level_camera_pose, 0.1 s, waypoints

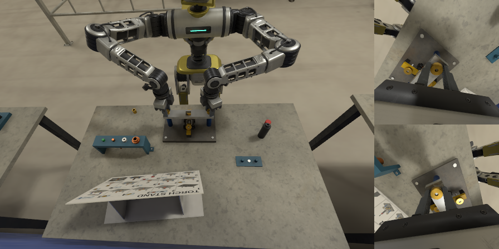R -144 658 505, 0 100 0, 25 0 97, 29. L 65 659 497, 0 100 0, 42 0 -91, 29. Base. Camera 800, -6 84 54, 100 7 0
R464664376500600500525500597029 L516665374500600500542500409029 B500500500

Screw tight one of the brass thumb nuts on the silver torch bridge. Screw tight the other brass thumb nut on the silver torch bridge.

R464664376500600500525500597000 L516665374500600500541500409000
